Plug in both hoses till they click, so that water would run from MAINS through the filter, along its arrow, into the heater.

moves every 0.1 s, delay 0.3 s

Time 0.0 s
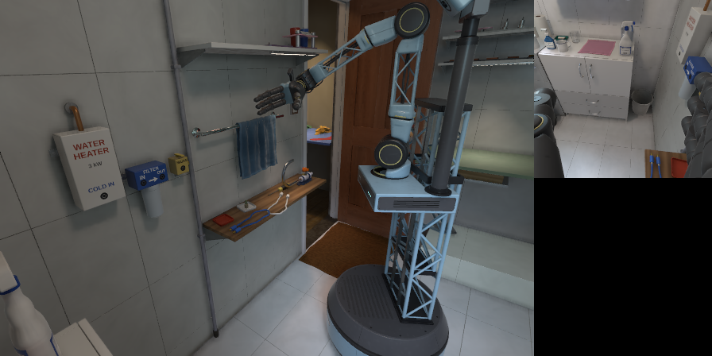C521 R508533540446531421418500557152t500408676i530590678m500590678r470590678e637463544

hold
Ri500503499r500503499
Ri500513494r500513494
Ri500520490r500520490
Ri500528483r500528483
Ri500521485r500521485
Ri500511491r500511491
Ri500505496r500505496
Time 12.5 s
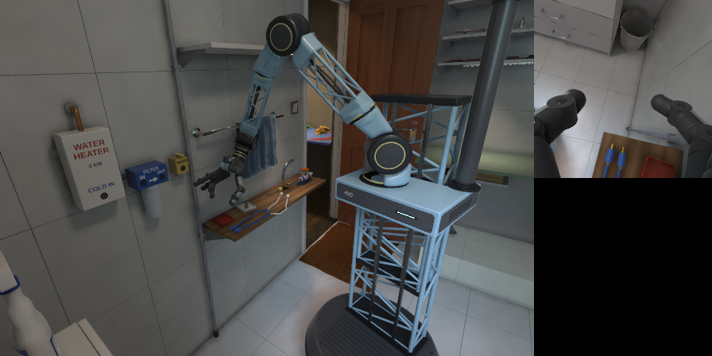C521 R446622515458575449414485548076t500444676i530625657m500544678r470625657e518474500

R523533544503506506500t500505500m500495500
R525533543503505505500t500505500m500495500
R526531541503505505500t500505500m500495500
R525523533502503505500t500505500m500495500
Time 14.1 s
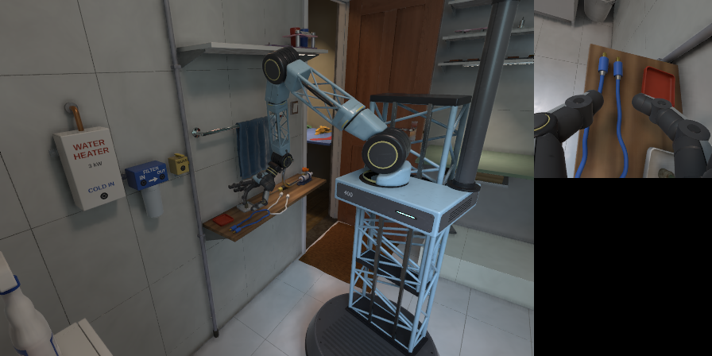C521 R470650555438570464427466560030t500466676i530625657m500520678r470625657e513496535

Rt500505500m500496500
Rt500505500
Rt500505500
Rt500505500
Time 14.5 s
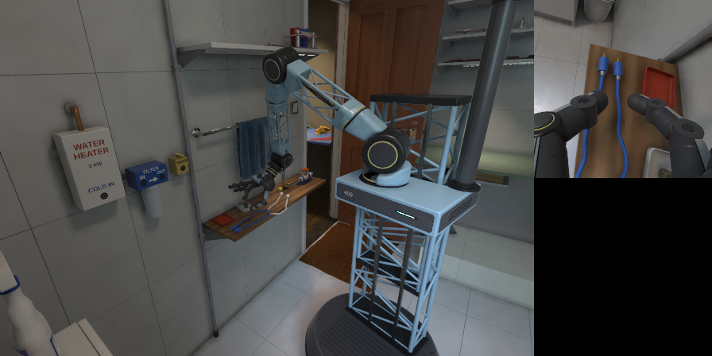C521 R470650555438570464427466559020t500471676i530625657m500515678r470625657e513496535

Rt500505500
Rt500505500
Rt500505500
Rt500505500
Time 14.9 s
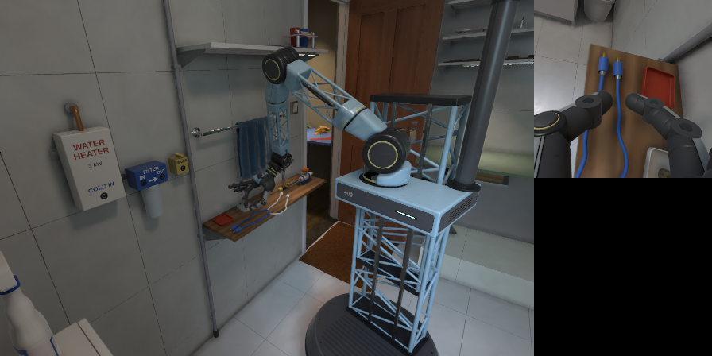C521 R470650555438570464427466559012t500477676i530625657m500513678r470625657e513496535

Rt500505500
Rt500501499m500498499
R498501496t500505498i500497503m500490496r500497503
R494504489t500500501i500500499m500500501r500500499
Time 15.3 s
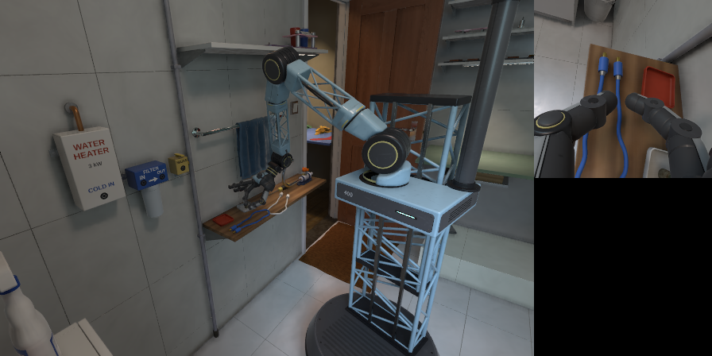C521 R470650555438570464427466559007t500482676i530625657m500513678r470625657e513496535

R489508480500501500500t500504499i500498501m500495498r500498501
R485511473500502500500t500508497i500496504m500490496r500496504
R484515470501502500500t500500501i500503497m500504501r500503497e485508485
R484519470t500499501i500505496r500505496e482513486
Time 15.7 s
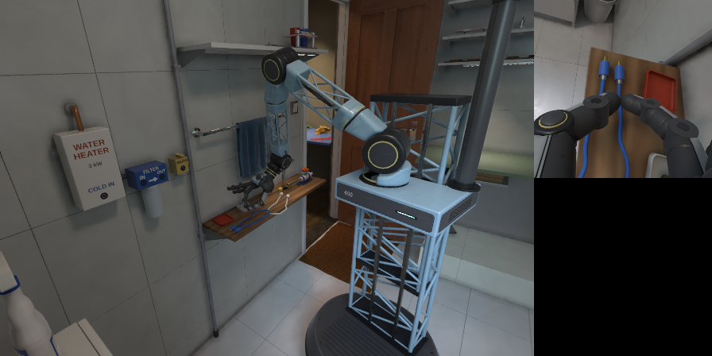C521 R468652552438570464427466560001t500485675i530623659m500509677r470623659e512496534

R488522477500501500500i500505495r500505495
R493522488
R497519495
R499515497
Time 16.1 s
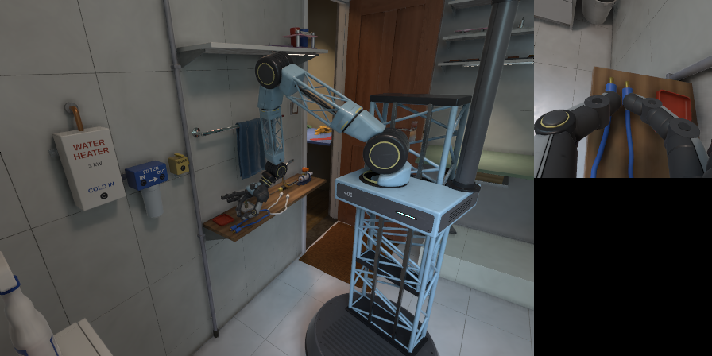C521 R460660539437570466429466561003t500486676i530623658m500512678r470623658e505502528

R500509498
R500503499
hold
hold
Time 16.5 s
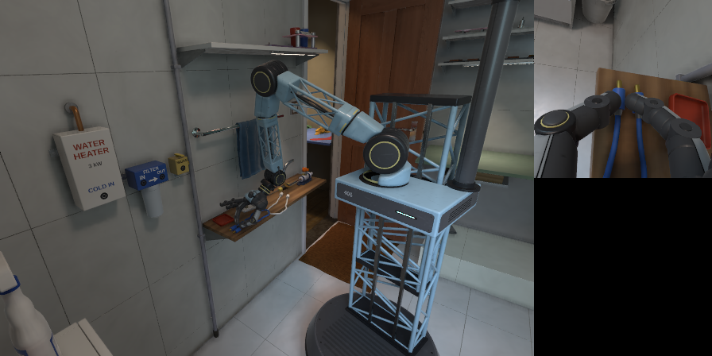C521 R460667537437570466429466561003t500486676i530624657m500512678r470624657e502507529

hold
R500503500
R499508499
R499509499
R500507499
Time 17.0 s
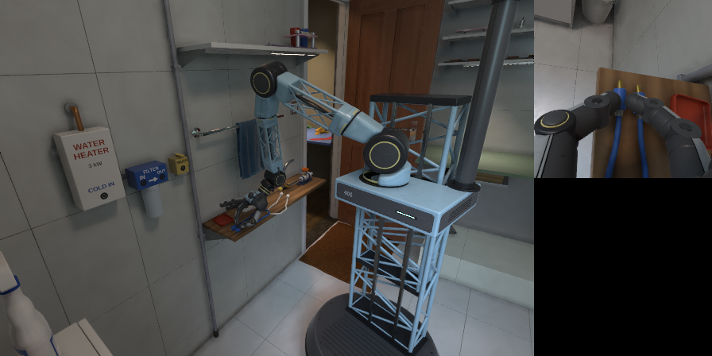C521 R459667537437570466429466561003t500486676i530625657m500512678r470625657e501508529

R502505499
R503503499499499499500
R505501498499498498500
R507501497498497498500m500498500
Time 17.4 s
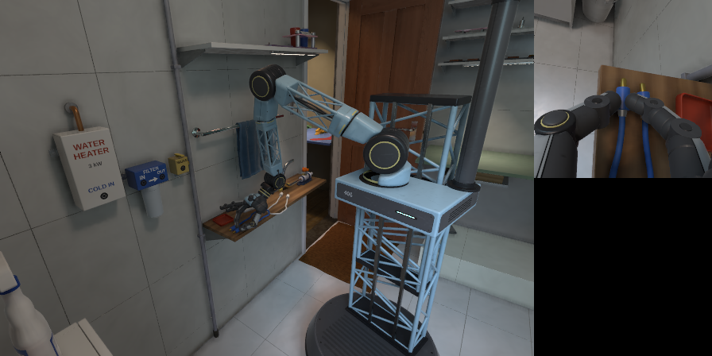C521 R459671537437570466429466561003t500486676i530625657m500513678r470625657e500511530

R509501495497497497500m500497500
R510501496497497496500
R508501496498497497500m500496499
R506501497499498498500m500496499
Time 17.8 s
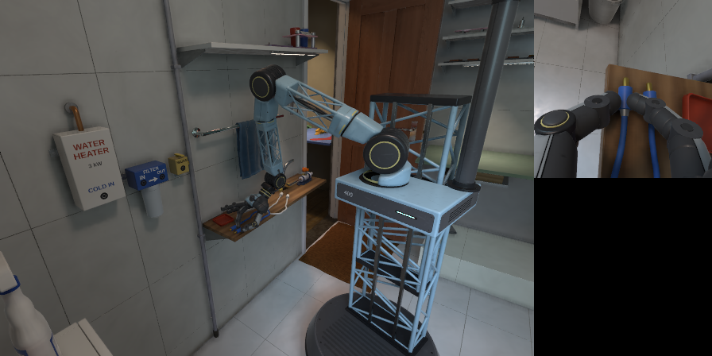C521 R462671536440570462426469560006t500486676i530625657m500515679r470625657e500511531

R504501499499499498500
Rm500495498
hold
hold
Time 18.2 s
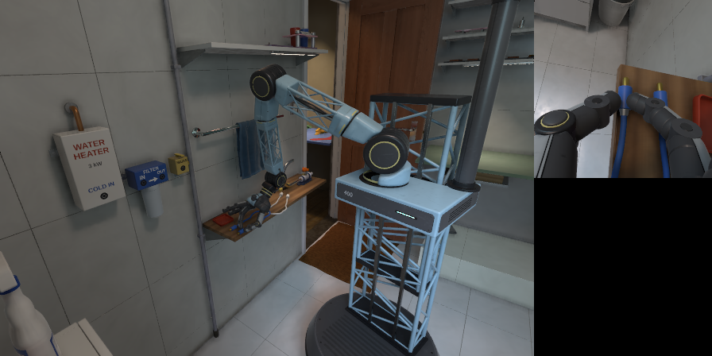C521 R465671534444572459423473558005t500486676i530625657m500514679r470625657e500511531

hold
R500502500501500502500t500497500m500499499
R500503500503500504500t500492500m500504499
R500505500504501504500t500489500m500508500
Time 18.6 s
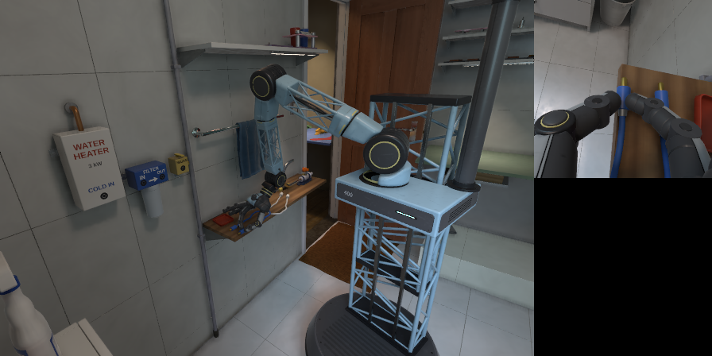C521 R465671534444572458423474558003t500486676i530625657m500513678r470625657e500510531

R500506500504501504500m500509500
R500506501504501505500t500496500m500507500
R499506501504501505500t500500501m500504500
R499504501t500501500
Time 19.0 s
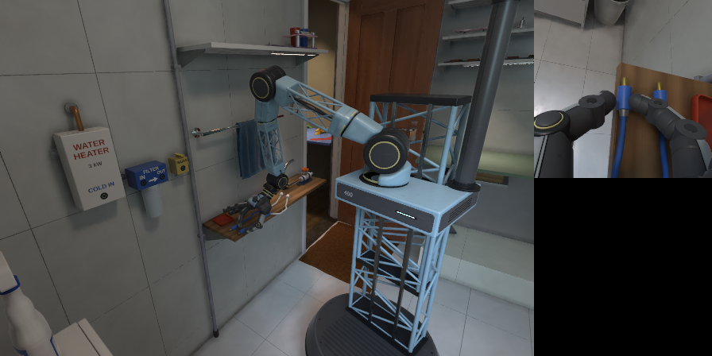C521 R465672534440570462425467557017t500478676i530625657m500518677r470625657e500512531

Rm500500501
Rm500498501
hold
Rm500497500
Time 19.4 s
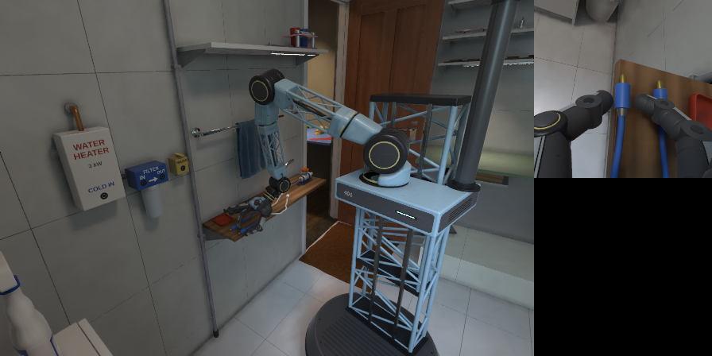C521 R464674535436569465427461557024t500476676i530625657m500524677r470625657e499515532

hold
Rm500499500
Rm500499500
R501499500500499500500t500504500m500496500
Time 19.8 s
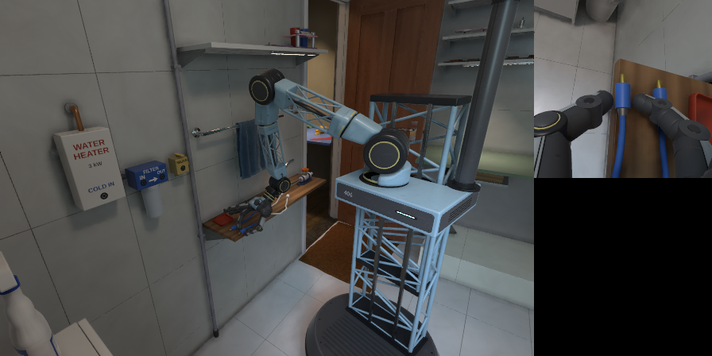C521 R464674535436569465427461557021t500477676i530625657m500521678r470625657e499515532

R501499501t500505500m500495500
R500499501500498500500m500495500
R500500500t500501500m500497499
R500501500t500508497i500497503m500486494r500497503
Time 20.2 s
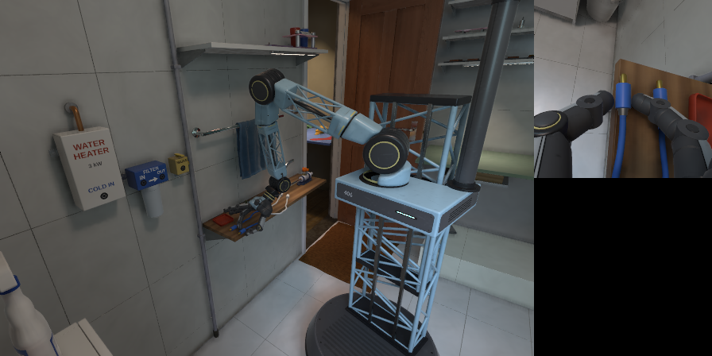C521 R464674535436569465427461556018t500478676i530625657m500519678r470625657e499514532

R500501500500499500500t500515493i500494505m500475488r500494505
Rt500519491i500493506m500470485r500493506
R500500500i500492506m500471486r500492506
Rt500518492i500492506r500492506
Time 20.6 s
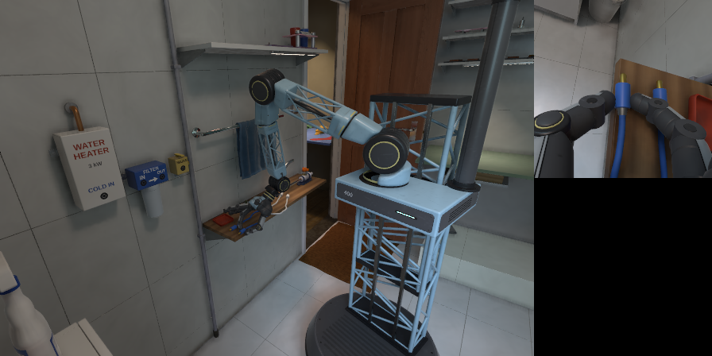C521 R464674535437569463426461554013t500480676i530622659m500517678r470622659e499515533

Ri500492506r500492506
Ri500492505r500492505
R500493500500501501500i500492505r500492505
R500483500i500492505r500492505
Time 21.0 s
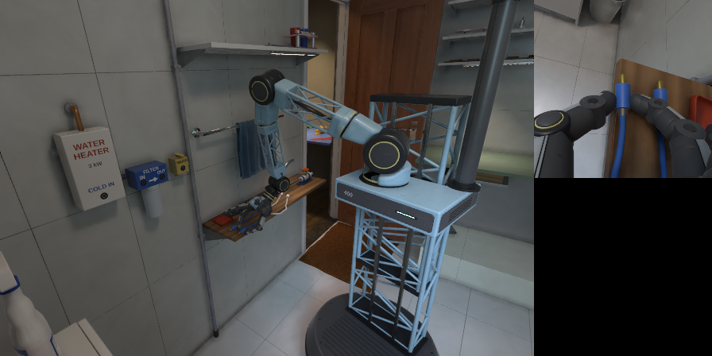C521 R464674535437569463426461554012t500481675i530614665m500517677r470614665e499515533

R500471500502504498500i500492505r500492505
R499461499504507494500i500492504r500492504
R499456498505509492500i500493503r500493503
R499456499506510492500i500495502r500494502
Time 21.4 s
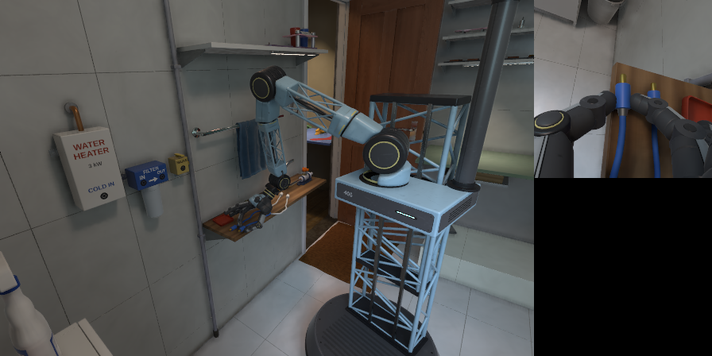C521 R464667535437569466427461556012t500481675i530603672m500517677r470603672e502508530

R498457500507511491500
R497457499508512491500
R497457499508514491500
R497457500509514491500e539456460
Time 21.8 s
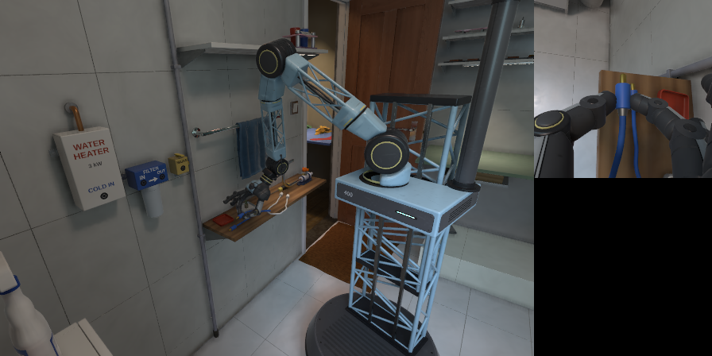C521 R464651535440577479431464563012t500481675i530596675m500517677r470595676e508490517

R496457501509514492500e541461465
R497464501508512494500e534471473
R497474500506509495500e525481482
R497479500505507496500e520486488
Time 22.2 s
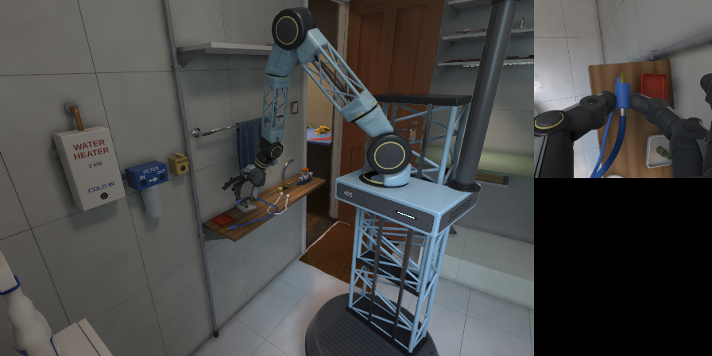C521 R463633536448586500440464572012t500481675i530596676m500517677r470594676e523470499

R497480500505506496500e520487493
R498479500504507497500e522488499
R497479501504507497500e525489508
R496471502506509496500e530487510
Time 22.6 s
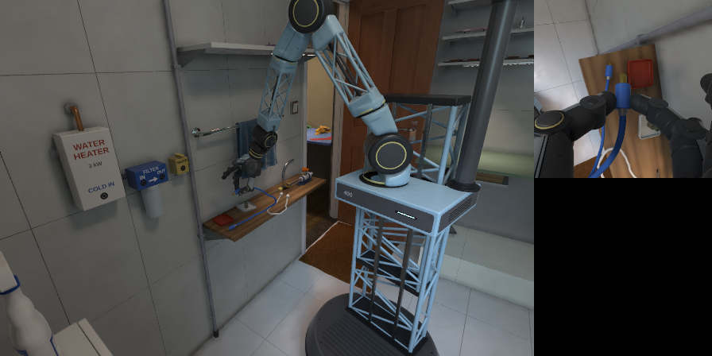C521 R462621536455588514448461576012t500481675i530596676m500517677r470594676e535460491

R495460502508513496500e533486502
R496451498509516496500e532486493
R494443497510518497500e528487487
R491440496510519498500
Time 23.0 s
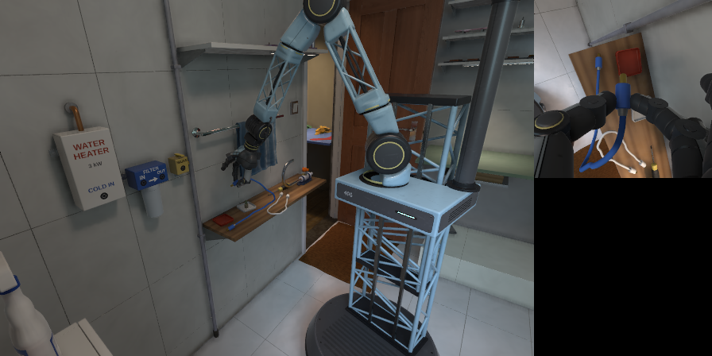C521 R461610537462589526456458579012t500481675i530596676m500517677r470594676e546455493

R488439491509519500500
R486441486508519502500
R484449483507518505500
R481459479505517507500
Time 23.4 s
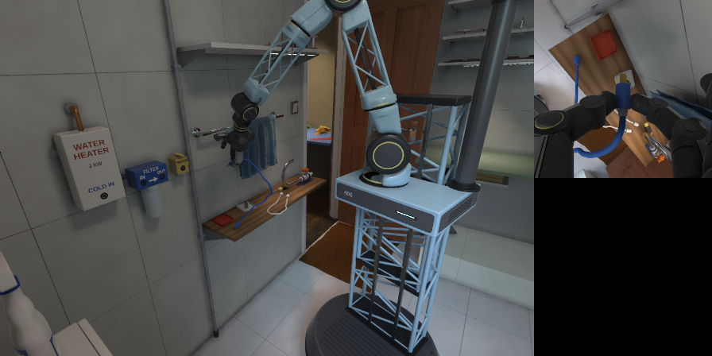C521 R458585536474585547477448582012t500481675i530596676m500517677r470594676e558449488

R478471474504517508500
R475481470503516510500
R471491467502514511500
R469498464500513512500
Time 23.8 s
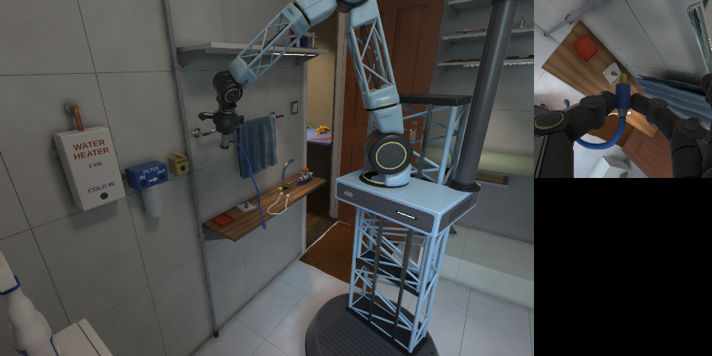C521 R452564528482579559504441580012t500481675i530596676m500517677r470594676e562447482

R466503459499512513500
R464506455499510513500
R462509453498508513500
R461511452497508513500
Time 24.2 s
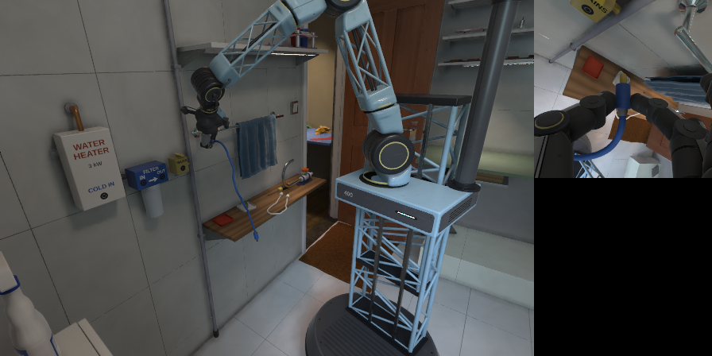C521 R439561513482575564532443576012t500481675i530596676m500517677r470594676e553450477

R460512451496506512500
R460513451496505511500
R459513452496504511500
R457514454496502510500
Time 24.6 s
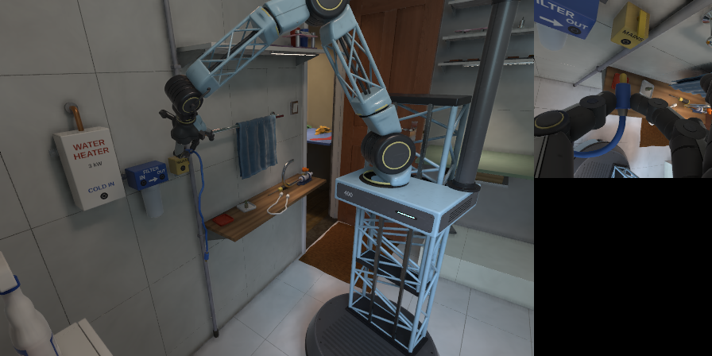C521 R423565492476573564552454572012t500481675i530596676m500517677r470594676e539457471

R457514458496501509500
R458513462496500508500
R460513467496499507500
R461513473497499506500
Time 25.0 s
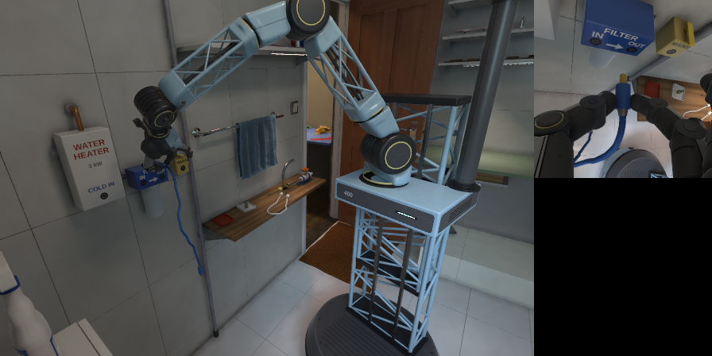C521 R404570471469573561562467571012t500481675i530596676m500517677r470594676e525466462

R463513478498498505500
R465513482498496504500
R470512486498496504500
R475511489499496503500
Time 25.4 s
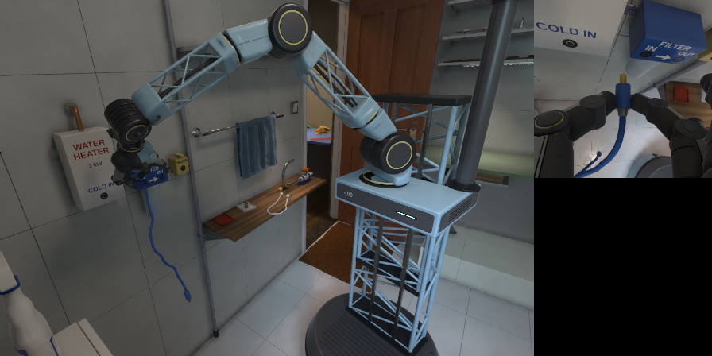C521 R387576457463573558565476572012t500481675i530596676m500517677r470594676e513478456

R480510491499498502500
R484507494499500501500
R489505496
R494503498500500500500
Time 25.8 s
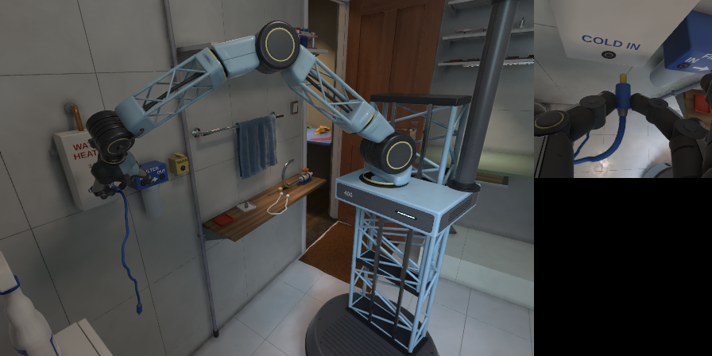C521 R375582451458572555563480575012t500481675i530596676m500517677r470594676e504487453

R498501499
hold
hold
hold
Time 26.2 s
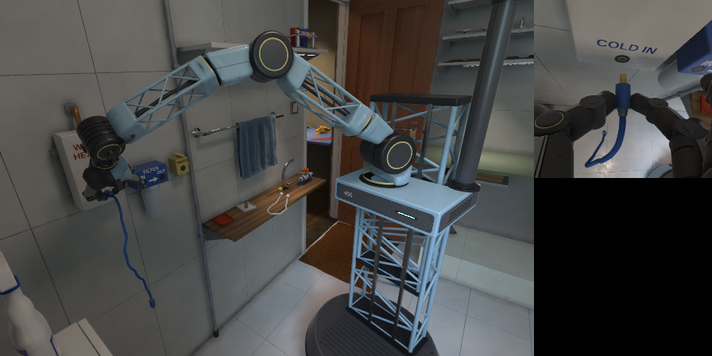C521 R370584449458573554564481575012t500481675i530596676m500517677r470594676e500493451

hold
hold
hold
hold
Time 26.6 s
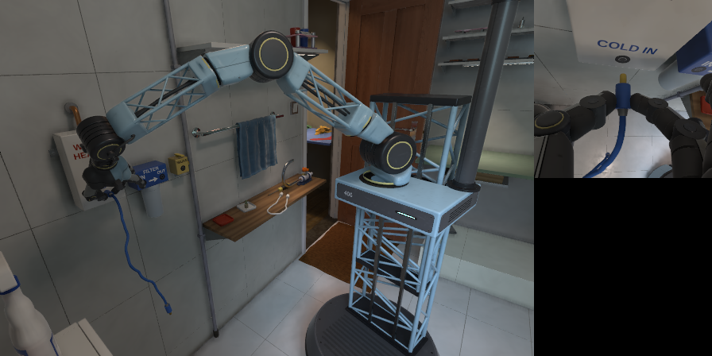C521 R370584449458573554563481575012t500481675i530596676m500517677r470594676e500493451

hold
hold
hold
R497504504499501499500
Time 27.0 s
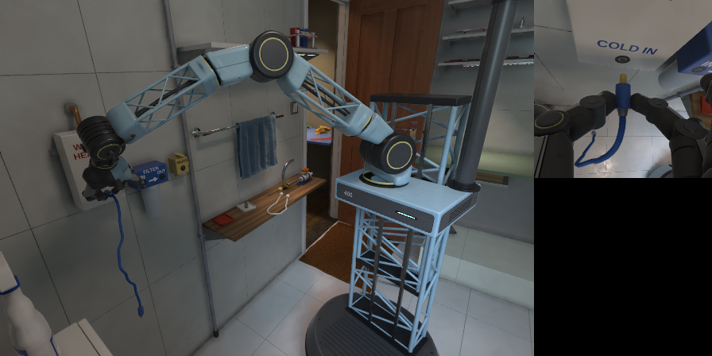C521 R370584449458573554563481575012t500481675i530596676m500517677r470594676e500493451

R493509508498501498500
R491512510498501497500
R492512510498501498500
R493508507498500499500
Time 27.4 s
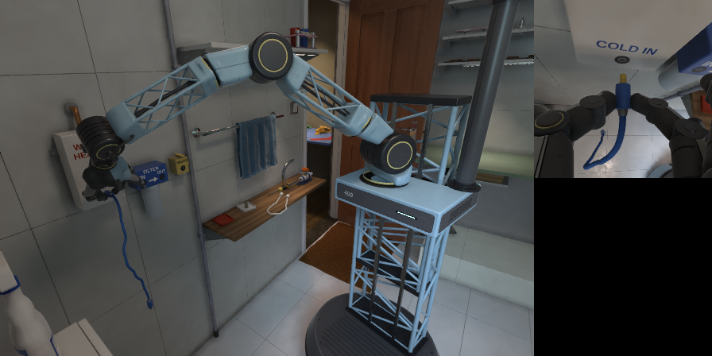C521 R369585451459574554564481574012t500481675i530596676m500517677r470594676e498495452

R495506505499500499500
R498503503
hold
R501499500
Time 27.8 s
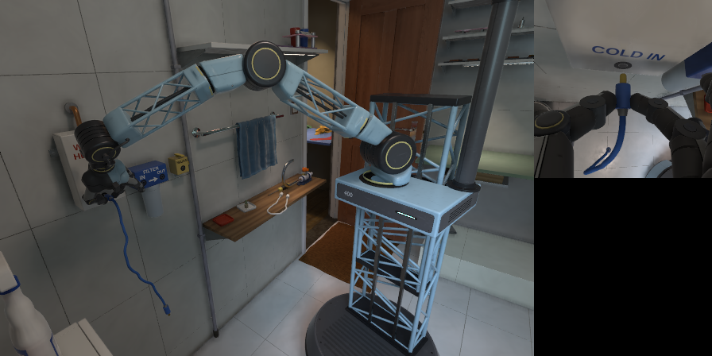C521 R366589454462576552564481574012t500481675i530596676m500517677r470594676e495498454

hold
hold
hold
hold
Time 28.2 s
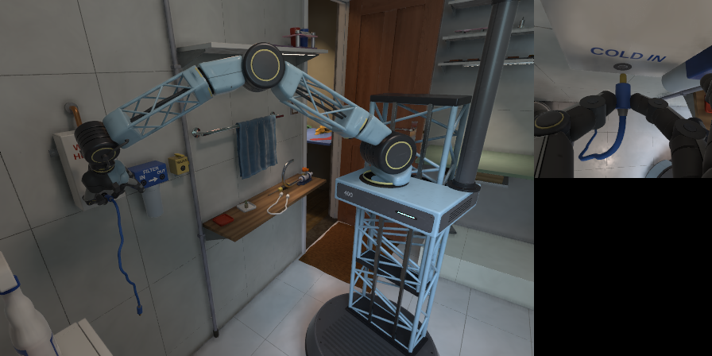C521 R366590454462576553564481574012t500481675i530596676m500517677r470594676e495499455

R500500500
hold
R500500500500500499500
R498500501
